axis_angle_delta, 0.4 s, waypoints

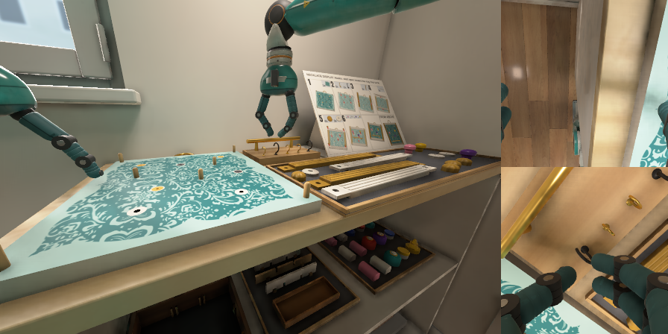R 563 -272 885, 0 -1 -100, -70 -71 0, 13, tips 0 -16 145, 12 14 146, -12 14 146. L 502 170 836, 1 -9 -100, 2 -100 9, 126, tips 0 75 145, 12 -74 147, -12 -74 147. Base. Head -23 17. Camera 178 -36 923, 88 -37 -30, -39 -92 0

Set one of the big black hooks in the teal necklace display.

right position: -0.3 0.1 -2.5; rotation: -0.26 -0.58 0.77 0.5; gripper: 1.3; thumb: 0.0 0.0 0.0; index: 0.0 0.0 0.0; middle: 0.0 0.0 0.0
left position: 0.0 0.0 0.0
base: 0.0 0.0 0.0
head: 0.1 0.0
